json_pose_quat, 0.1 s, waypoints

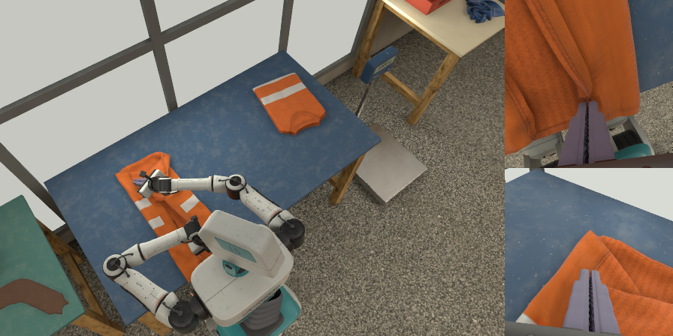R 736 91 49, 71 29 -64, 38 -93 0, 2. L 240 -18 26, -21 -23 -95, -10 -96 25, 2. Base. Camera -229 217 1684, 37 -32 -87, -62 -79 3
{"right": {"position": [0.736, 0.091, 0.049], "rotation": [0.082, -0.890, -0.174, -0.413], "gripper": 0.002}, "left": {"position": [0.240, -0.018, 0.026], "rotation": [0.123, 0.985, -0.062, -0.100], "gripper": 0.002}, "base": [0.000, 0.000, 0.000]}

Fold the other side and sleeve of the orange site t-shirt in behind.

{"right": {"position": [0.736, 0.091, 0.041], "rotation": [0.084, -0.890, -0.178, -0.413], "gripper": 0.000}, "left": {"position": [0.240, -0.017, 0.024], "rotation": [0.121, 0.985, -0.067, -0.099]}}
